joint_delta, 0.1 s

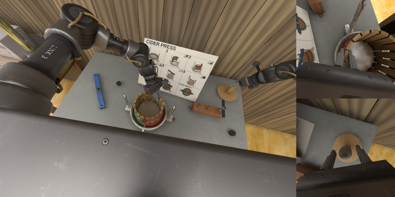R joints 85 50 -123 66 -33 12 -89, 625 -492 874, 33 15 -93, 41 -91 0, 62. L joints 87 9 -123 91 -36 17 -133, 437 0 883, -29 -39 -88, -80 60 0, 12. Torso joints 822. Base. Camera 112 10 1498, 45 8 -89, 17 -99 0

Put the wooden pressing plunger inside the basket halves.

R492497501493505501499500 L498500500497501504498488 B500500500
